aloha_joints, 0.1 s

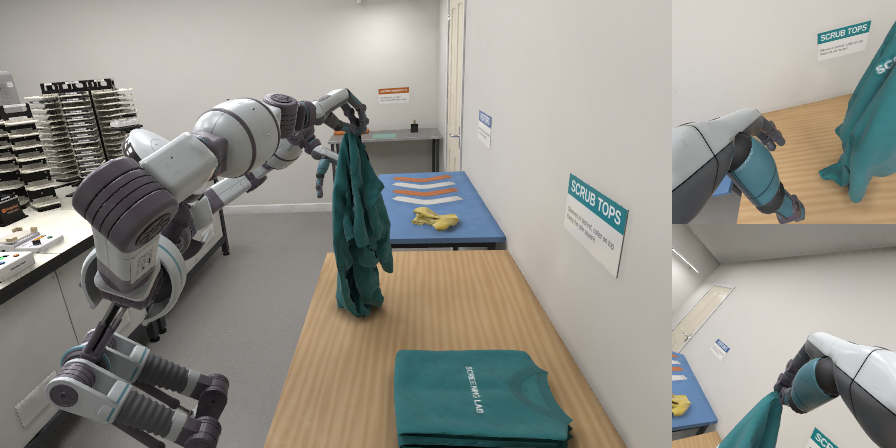R joints 8 131 66 116 64 -33 70, 703 -43 592, 65 37 -66, 57 34 75, 0, tips 19 51 153, 31 62 155, 6 59 153. L joints 133 67 -62 119 90 -83 59, 654 234 338, -2 -32 -95, -100 3 2, 97, tips 22 0 154, 30 -116 155, 6 -118 154. Torso joints 279. Base. Camera 553 -1234 763, 6 94 -35, 99 -9 -7
[2.316, 1.164, -1.080, 2.084, 1.564, -1.455, 1.036, 0.81, 0.022, 0.000, 0.154, 0.030, -0.116, 0.155, 0.006, -0.118, 0.154, 0.136, 2.282, 1.155, 2.031, 1.115, -0.577, 1.214, 0.00, 0.019, 0.051, 0.153, 0.031, 0.062, 0.155, 0.006, 0.059, 0.153, 0.279, 0.000, 0.000, 0.000]

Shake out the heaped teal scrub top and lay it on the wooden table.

[2.278, 1.198, -1.080, 2.065, 1.627, -1.321, 1.044, 0.78, 0.022, -0.004, 0.154, 0.030, -0.114, 0.155, 0.006, -0.115, 0.154, 0.122, 2.257, 1.127, 1.971, 1.383, -0.396, 0.908, 0.00, 0.026, 0.086, 0.136, 0.028, 0.037, 0.143, 0.007, 0.050, 0.148, 0.279, 0.000, 0.000, 0.000]
